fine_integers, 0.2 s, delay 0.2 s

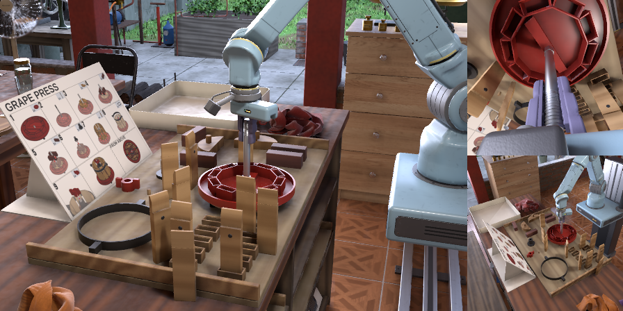R 517 118 171, 0 1 -100, -93 37 0, 15. Base. Camera 167 1302 621, 28 -88 -37, -95 -30 0
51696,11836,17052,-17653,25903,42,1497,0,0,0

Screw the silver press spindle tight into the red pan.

51328,11253,17041,-5548,30855,30,0,0,2,0
